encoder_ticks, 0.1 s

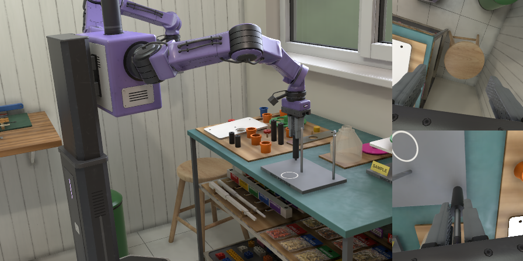R joints 113 53 43 89 -54 -75 48, 537 -354 112, 0 -1 -100, 0 100 -1, 21. L joints 162 50 11 111 -33 -81 48, 455 354 266, 0 0 -100, 0 100 0, 94. Torso joints 724. Base. Camera -528 -1541 634, 47 83 -30, 86 -51 -7
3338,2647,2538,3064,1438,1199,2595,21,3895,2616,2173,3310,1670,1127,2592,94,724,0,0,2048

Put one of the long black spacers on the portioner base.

3323,2646,2544,3060,1429,1206,2595,31,3896,2616,2173,3310,1672,1125,2592,94,723,0,0,2048
